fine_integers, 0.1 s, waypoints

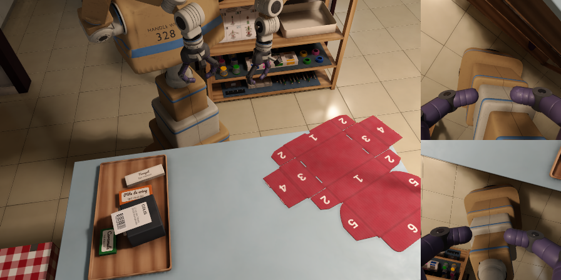R 362 -73 282, 0 4 -100, -23 -97 -4, 32, tips 0 -27 130, 0 21 131. L 335 192 123, 4 -17 -99, 25 -95 17, 32, tips 0 28 130, 0 -21 131. Base. Camera 1192 -477 1054, -58 29 -76, 52 85 -7
36249,-7315,28175,-30836,3609,91,3200,0,-2747,13016,0,2113,13062,33493,19160,12282,29465,3818,310,3192,0,2801,13032,0,-2050,13080,0,0,0

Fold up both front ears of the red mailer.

37796,-9704,24262,-30656,1697,94,2654,0,-2247,13016,0,2035,13063,33452,19239,12289,29490,3661,290,2650,0,2301,13032,0,-1960,13095,0,-1,-1
